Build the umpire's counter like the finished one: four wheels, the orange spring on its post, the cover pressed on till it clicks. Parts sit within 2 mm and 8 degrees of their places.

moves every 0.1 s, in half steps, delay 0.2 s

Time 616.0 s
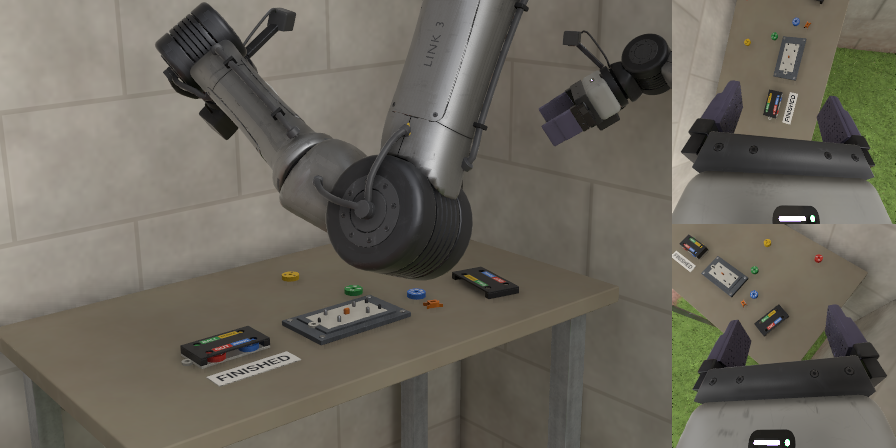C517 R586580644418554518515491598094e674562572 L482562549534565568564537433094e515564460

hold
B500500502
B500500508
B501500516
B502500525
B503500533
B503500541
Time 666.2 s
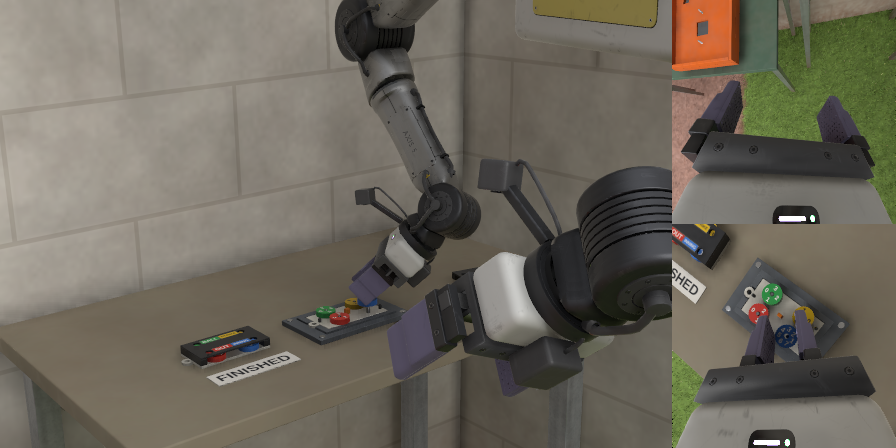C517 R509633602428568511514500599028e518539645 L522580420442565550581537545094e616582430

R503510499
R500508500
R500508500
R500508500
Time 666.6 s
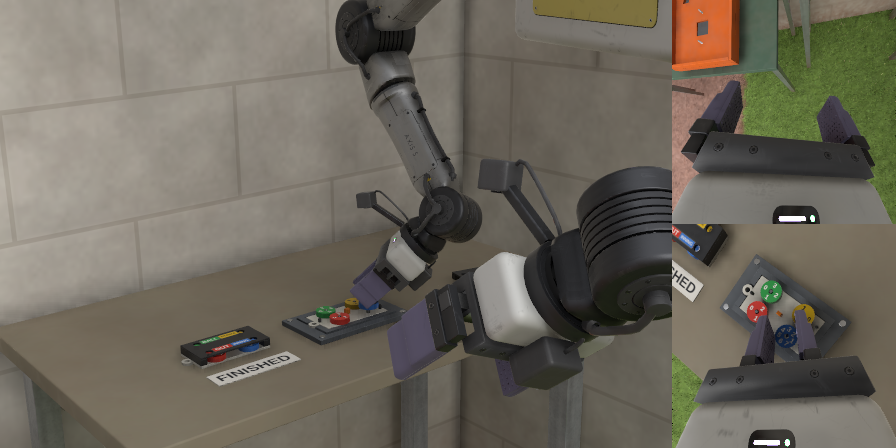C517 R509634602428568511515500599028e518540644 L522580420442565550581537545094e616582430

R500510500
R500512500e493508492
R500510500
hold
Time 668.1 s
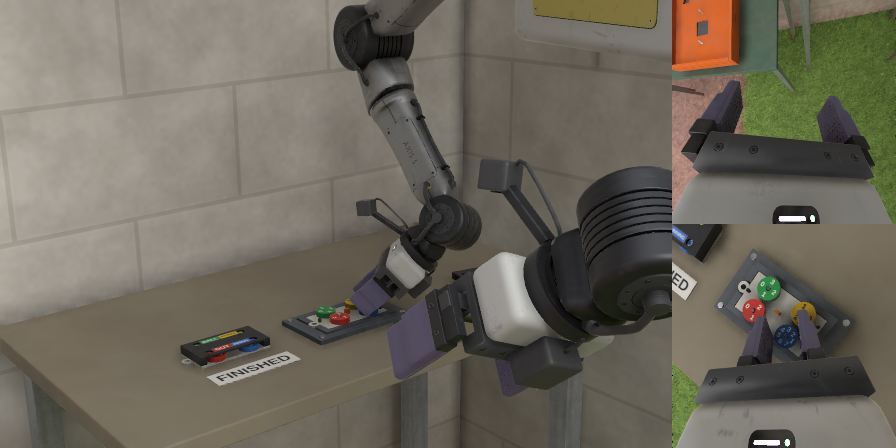C517 R509637602428568511515500599033e517543643 L522580420442565550581537545094e616582430

R529458513500486500500
R548462521500476500500
R561474525500470500500
R567488528500466500500
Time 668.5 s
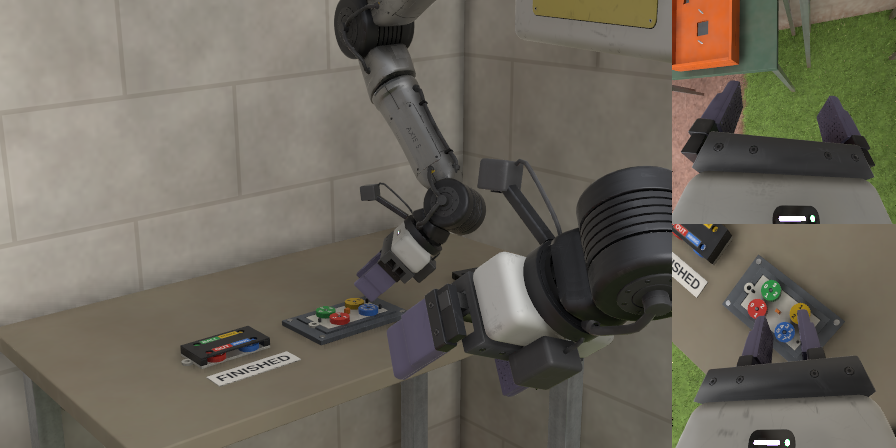C517 R512630603427568507510500600033e518537646 L522580420442565550581537545094e616582430

R567498528499468502500
R559506524499470502500
R551512520500474500500
R539518516500480500500
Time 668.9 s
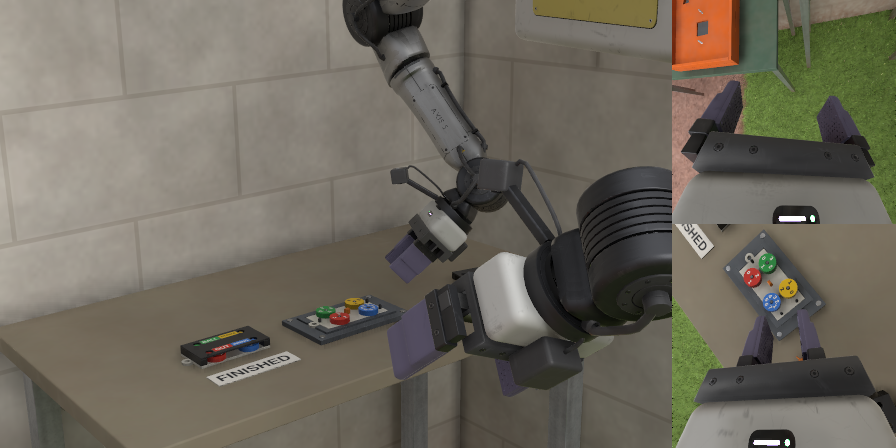C517 R525627609427568491487500599033e522533650 L522580420442565550581537545094e616582430

R529522513500486500500
R519522507500492500500
R510518503500496500500
hold
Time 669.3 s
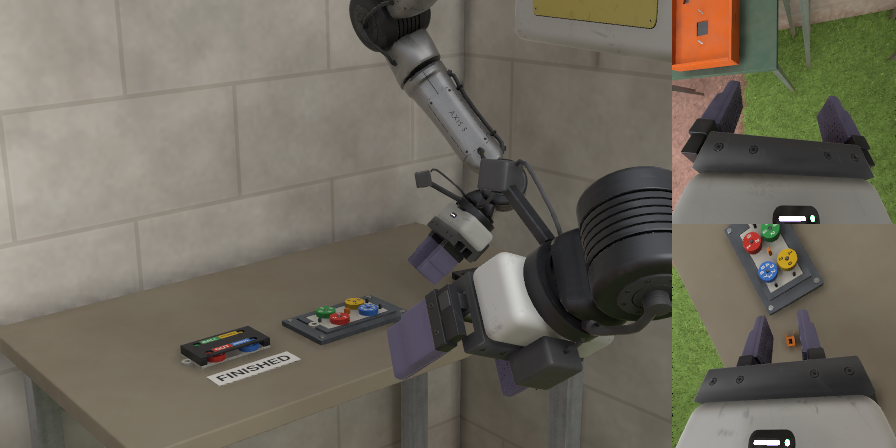C517 R533630612429568480473500596033e525535650 L522580420442565550581537545094e616582430

hold
hold
R500512500
R501524503e497518489
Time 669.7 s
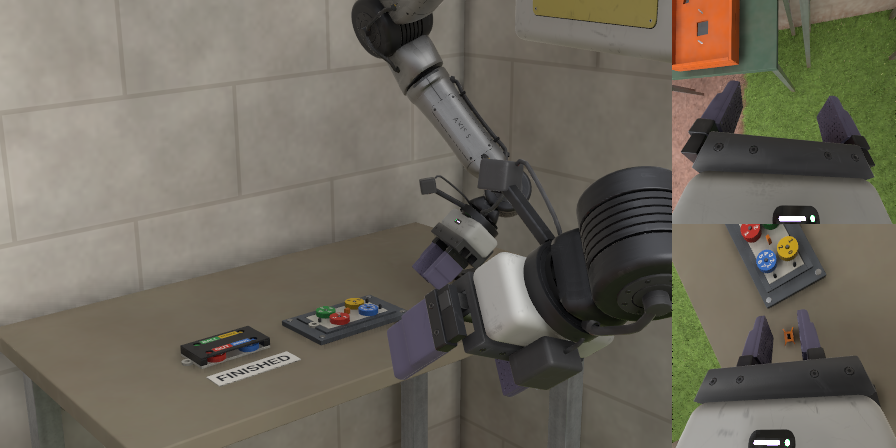C517 R535632613430568479471500596033e525537650 L522580420442565550581537545094e616582430

R502530501e497524485
R500526500
R500522500501500498500
R501516503
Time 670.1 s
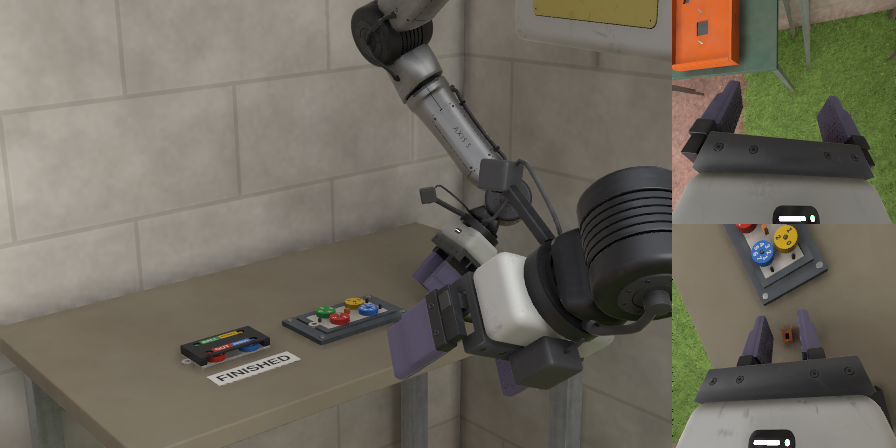C517 R535637613430568479471500596033e525540648 L522580420442565550581537545094e616582430

hold
hold
R501500498
R500500500500500500476
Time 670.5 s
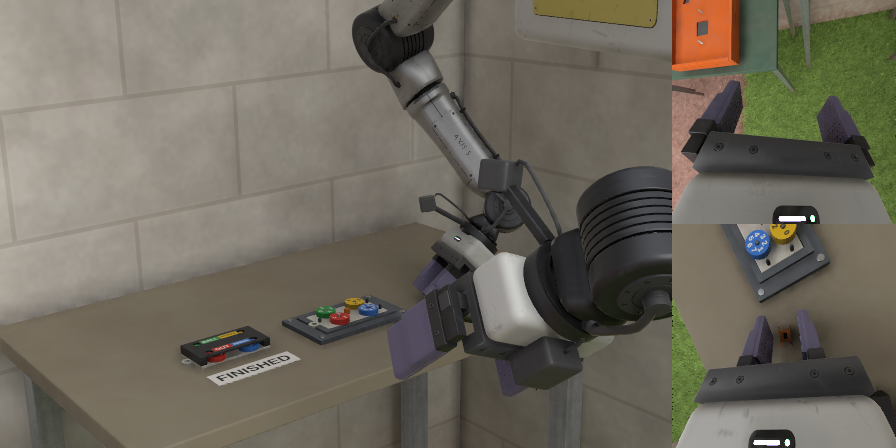C517 R535640613430568479471500596033e525542647 L522580420442565550581537545094e616582430

R500502500
hold
hold
hold
hold
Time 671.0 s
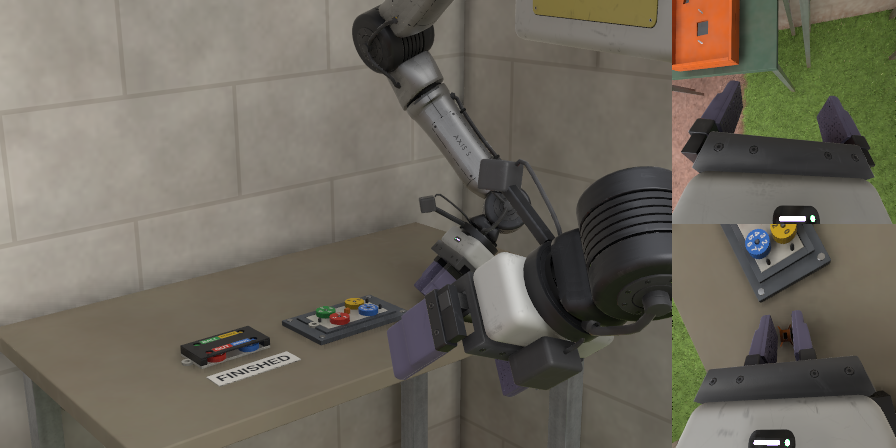C517 R535640613430568479471500596017e525542646 L522580420442565550581537545094e616582430

hold
R500500500500500500496
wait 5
R500486500
R496472498500498500500
R483458493500494500500
R466452487500490500500
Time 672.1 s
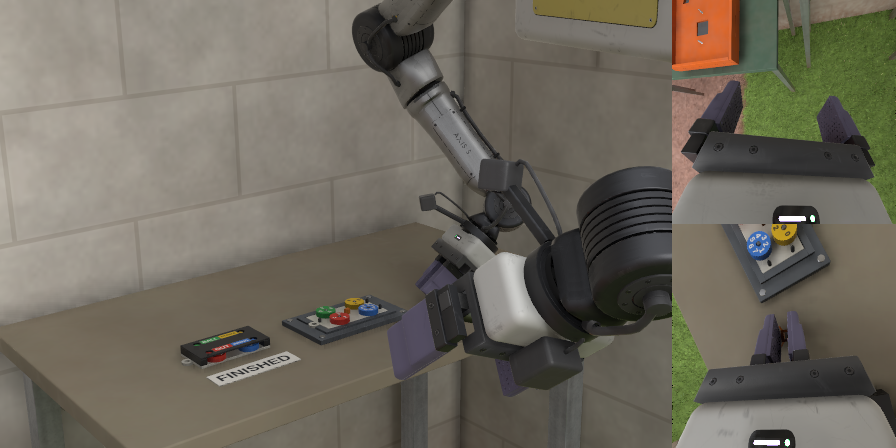C517 R535638613430568479471500596012e525542647 L522580420442565550581537545094e616582430

R441454476499484502500
R420464467497476501500
R408478461497472501500
R408490461500472500500
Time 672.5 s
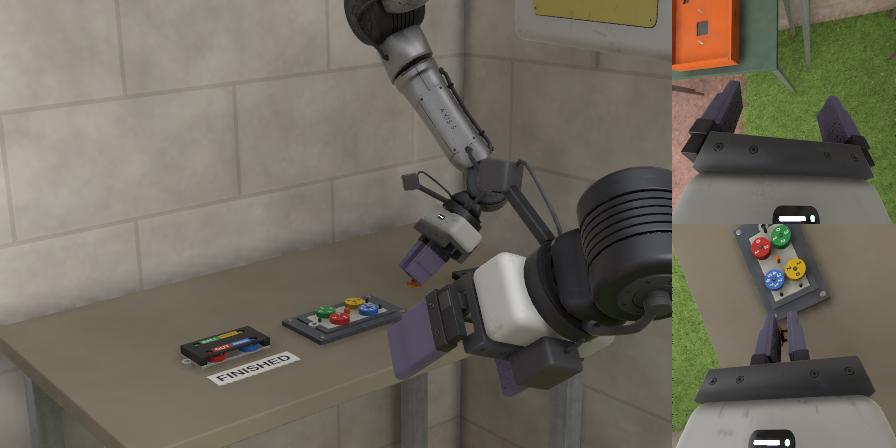C517 R527629609432568473462500593012e522532651 L522580420442565550581537545094e616582430

R419502465500476500500
R432510471500480500500
R448518479500484500500
R461524484500488500500
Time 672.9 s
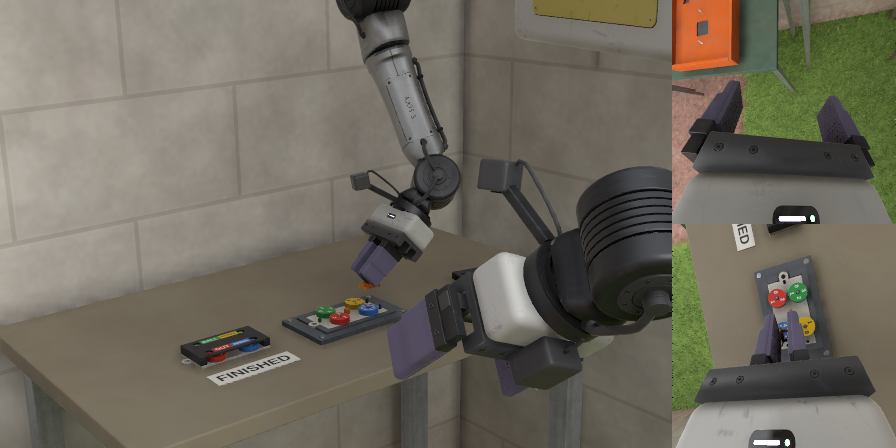C517 R509628602438568460446500584012e518524652 L522580420442565550581537545094e616582430

R478524491e485518485
R491520495500498500500
hold
R502504501
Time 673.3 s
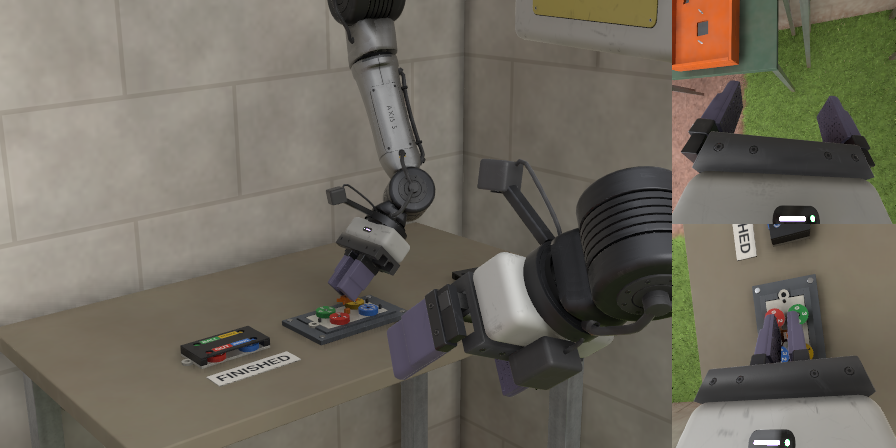C517 R502632599441568456440500580012e515526650 L522580420442565550581537545094e616582430

hold
hold
R502504501
R501506503
R502508501
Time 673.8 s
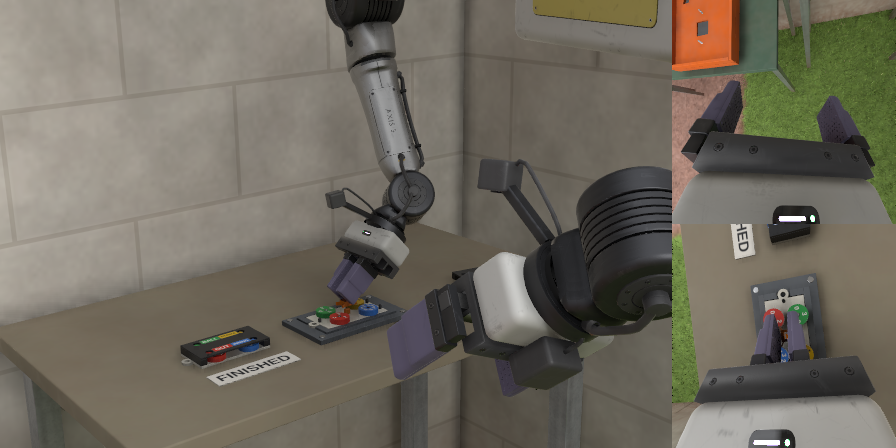C517 R502633599441568456440500580012e515527649 L522580420442565550581537545094e616582430

R500508500
R500508500
R499508502
R500510500
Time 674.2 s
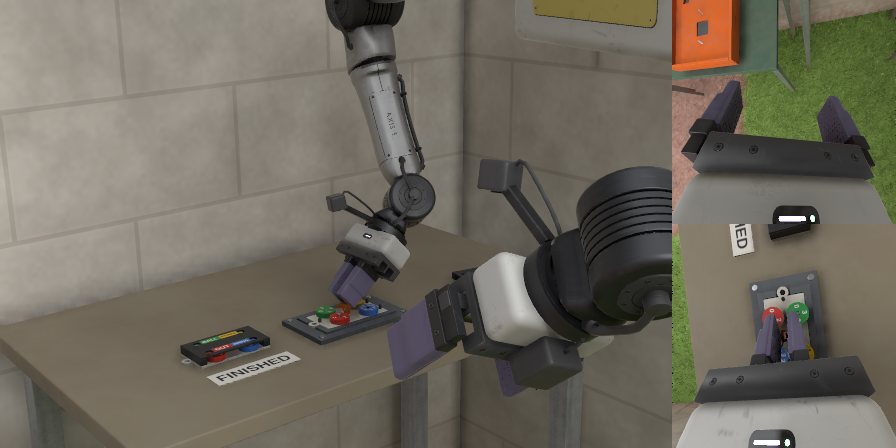C517 R502635599441568456440500580012e514528648 L522580420442565550581537545094e616582430

R500512500
R500510500
hold
hold
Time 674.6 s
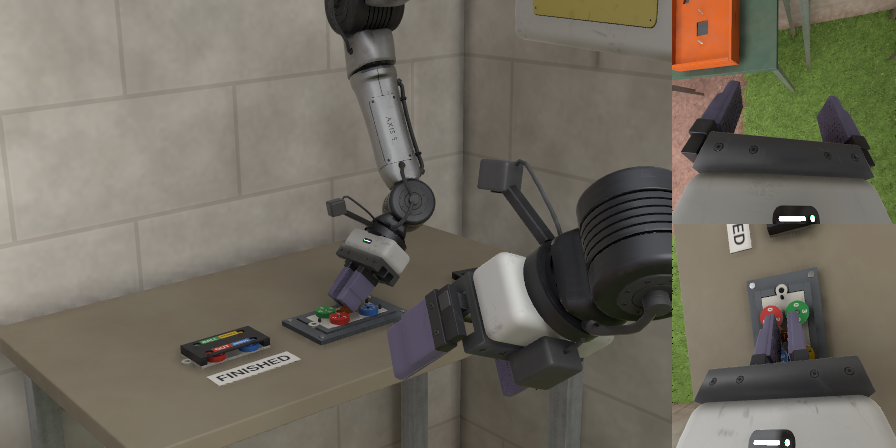C517 R502637599441568456440500580012e514530648 L522580420442565550581537545094e616582430

R500502500500500500510
R500502500500500500505 L500500500
hold
hold
R500494500
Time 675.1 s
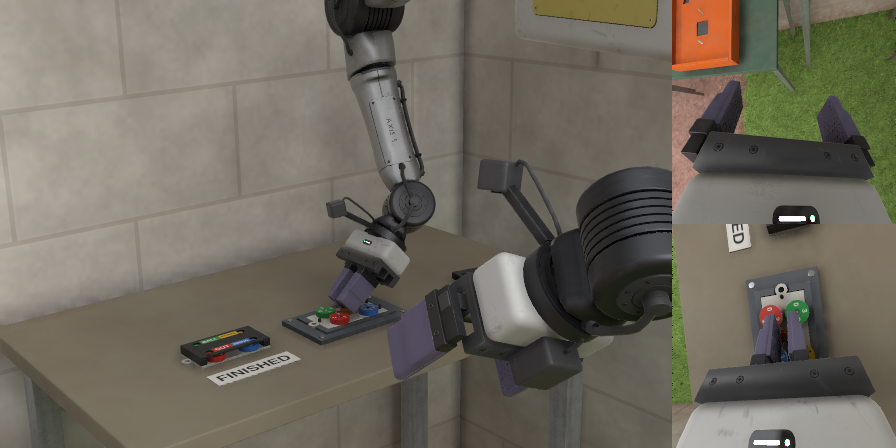C517 R502637599441568456440500580016e514530647 L522580420442565550581537545094e616582430

R500480500
R506470505500506500500
R514466512500514500500
R527470518500524500540
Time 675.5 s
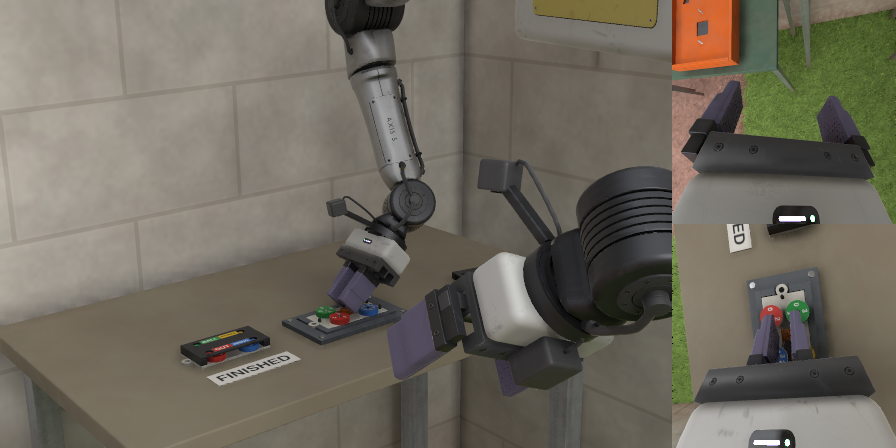C517 R502636599441568456440500580017e514529648 L522580420442565550581537545094e616582430

R533474524500532500540
R540480528500536500540
R542484528500538500540
R543488529500540500540
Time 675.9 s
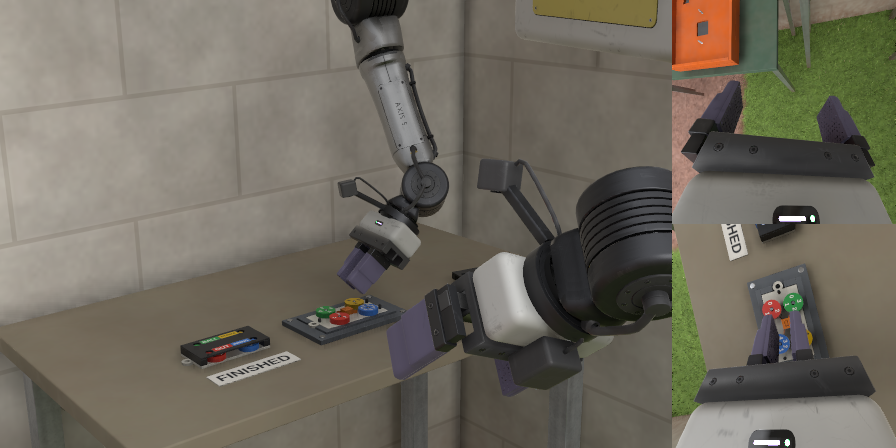C517 R506629603435568465453500588017e517525651 L522580420442565550581537545094e616582430

R543490529500540500540
R542492531500540500532
R542494531500540500500
R543496529500540500500
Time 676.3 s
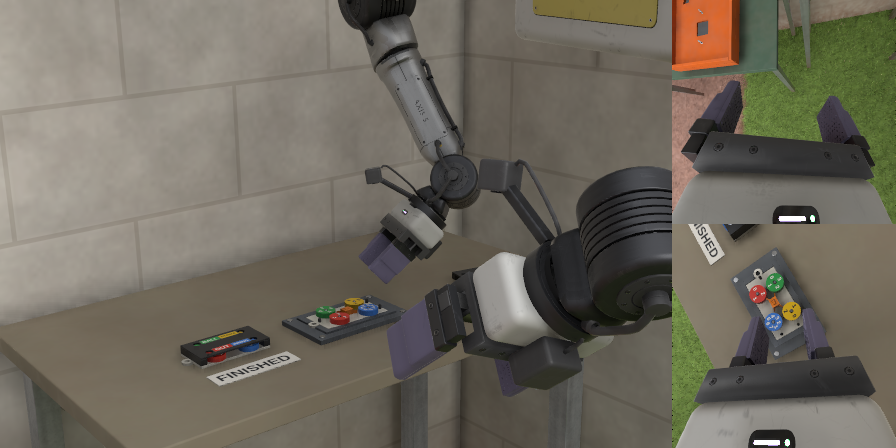C517 R515626609429568484479500598049e520527651 L522580420442565550581537545094e616582430

R544498528500540500500
R543498529500540500500e508524493
R544498532502540501500
R545498530502540501500
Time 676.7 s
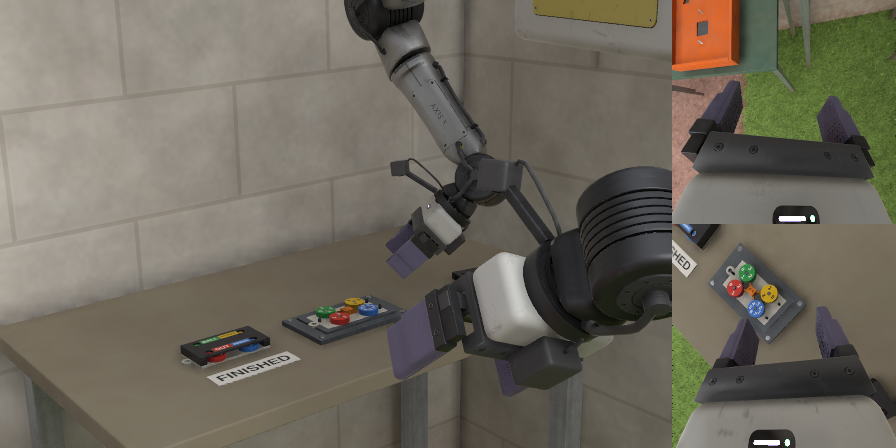C517 R524625615427568505507501600072e522531651 L522580420442565550581537545094e616582430

R547500531500540500500
R545502530500540500500
R545502530500540500500
R546502529500540500500
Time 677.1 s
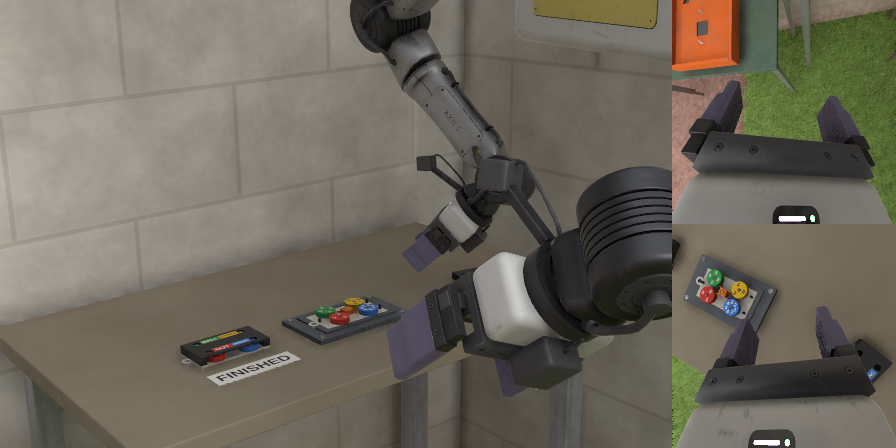C517 R533625621431568526535500594072e525535650 L522580420442565550581537545094e616582430

R546504529500540500500
R546506529500540500500
R546506529500540500500
R546508529501538498500
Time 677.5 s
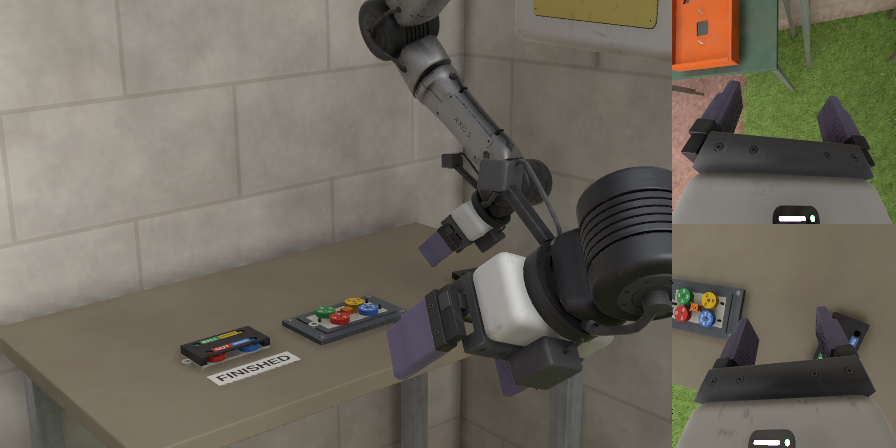C517 R543626627441568544560501580072e528538650 L522580420442565550581537545094e616582430

R544510528501536498500
R542512524500534500500
R536512521500530500500
R529514518500524500500
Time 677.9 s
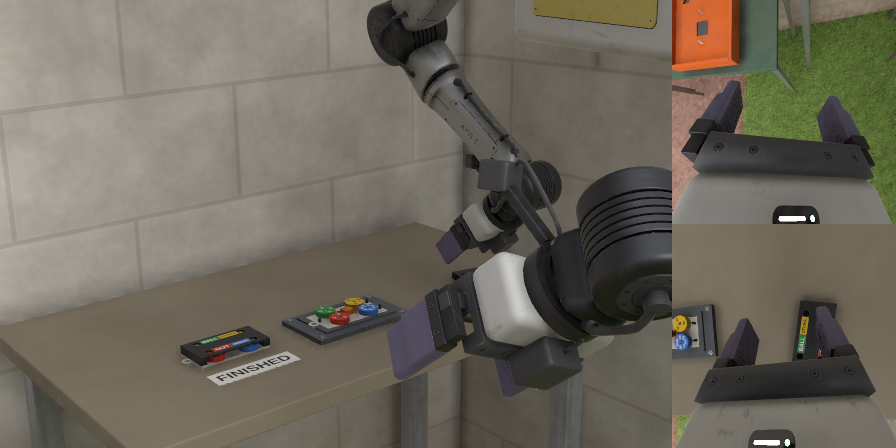C517 R553628634457568560581500558072e532541650 L522580420442565550581537545094e616582430

R522514514500520500500
R518516509500516500500
R511516506500510500500e497510492
R505512503
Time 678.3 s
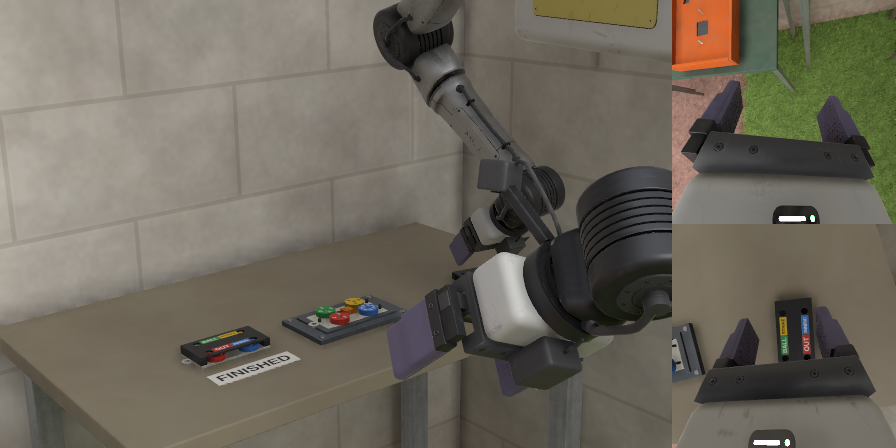C517 R558630637467568565589500545072e534542650 L522580420442565550581537545094e616582430

hold
hold
hold
hold
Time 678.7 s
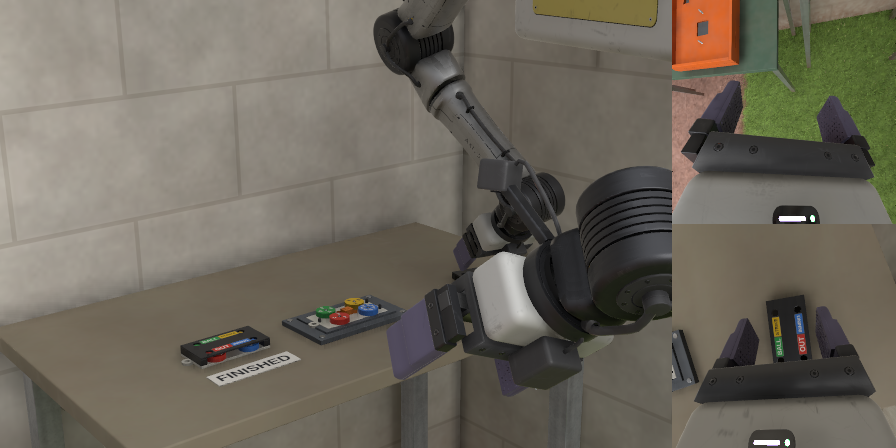C517 R560632638469568567591501541072e534543649 L522580420442565550581537545094e616582430

R500510500
R502522501
R502528501
R500526500
R500520500
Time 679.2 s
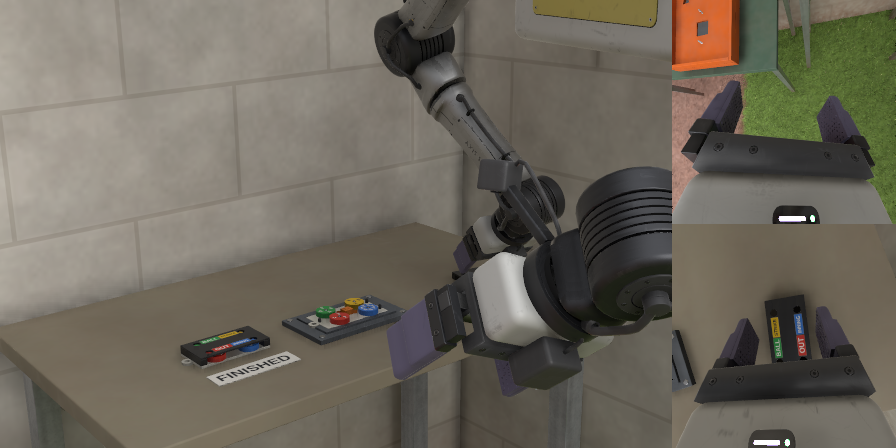C517 R560634638469568567591500541072e534545648 L522580420442565550581537545094e616582430

R500514500
R501508498
hold
hold
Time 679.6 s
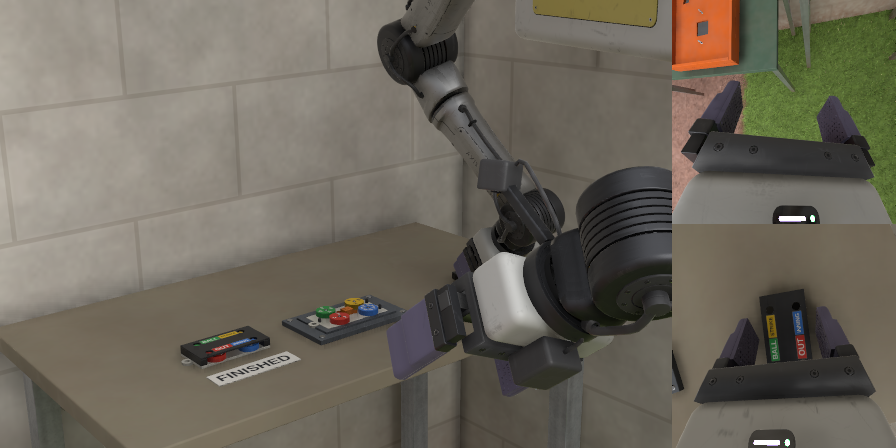C517 R560639638469568567591500541072e535547646 L522580420442565550581537545094e616582430

R499500502498500499460
R499500502498500499460
R500500500500500500460
hold
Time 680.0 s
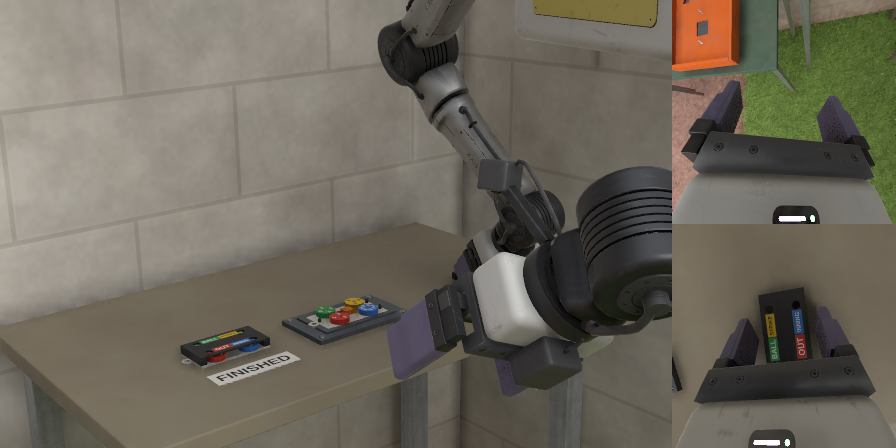C517 R560639638470568566591500541072e535547647 L522580420442565550581537545094e616582430

R501500498500500500460
R499500502500500500460
R499500502500500500490
R500500500500500500490
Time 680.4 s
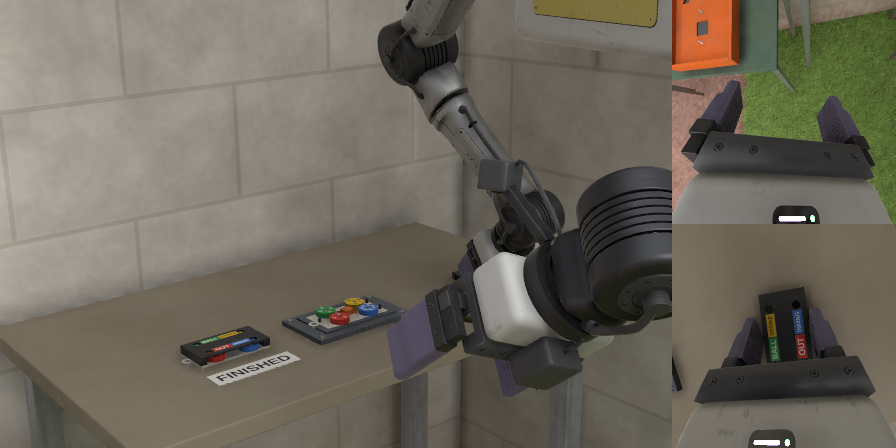C517 R560639638470568566591500541057e535547646 L522580420442565550581537545094e616582430

R500500500500500500490
hold
R500500500
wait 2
R500488500
R496474498500502500500
R486464493501510498500
R473462483500518500500
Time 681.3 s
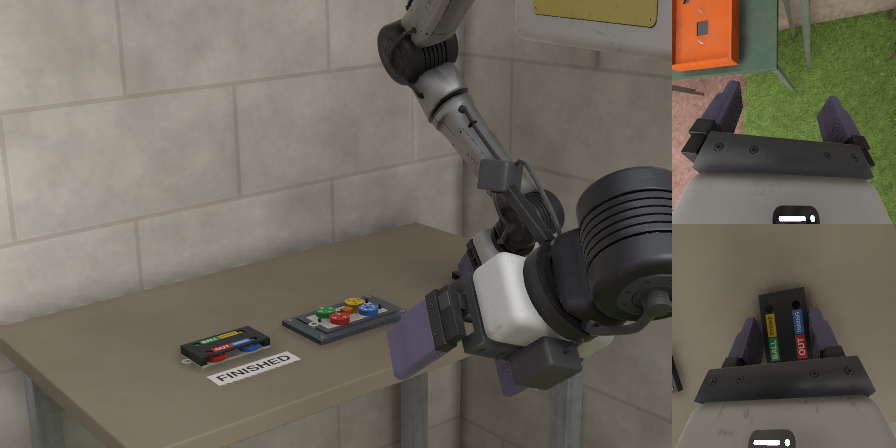C517 R560639638470568566591500541057e535547647 L522580420442565550581537545094e616582430

R457466475500528500500
R448472470500534500500
R443480466500538500500
R440484464500538500500
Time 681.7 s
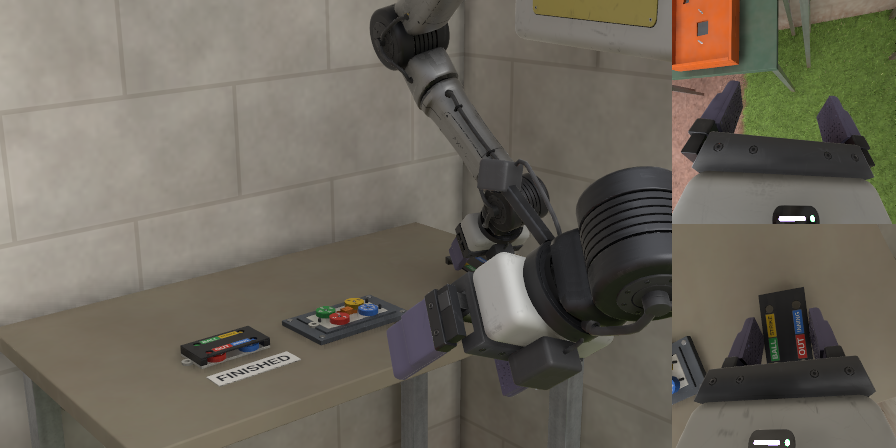C517 R555631635478568570595500530057e531541649 L522580420442565550581537545094e616582430

R441488462500540500500
R440490464500540500500
R442492465502540501500
R440494464500540500500
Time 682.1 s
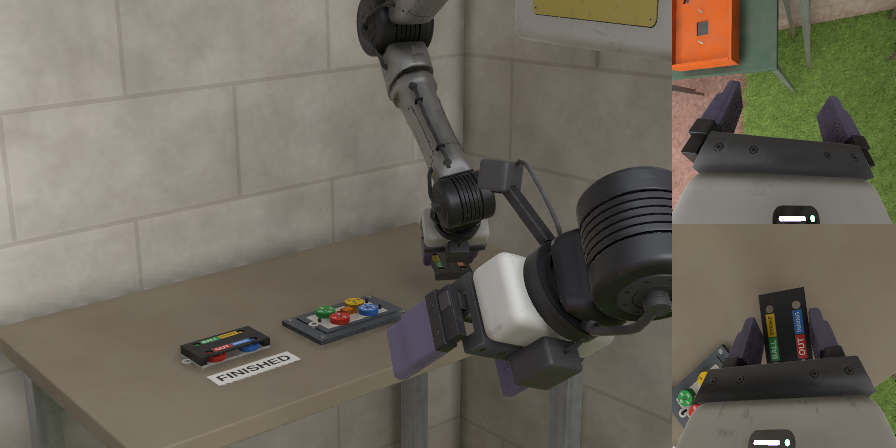C517 R543628628498569573600500503057e526538649 L522580420442565550581537545094e616582430

R441496462500538500500
R441498462500538500500
R441500462500540500500
R442502460500540500500
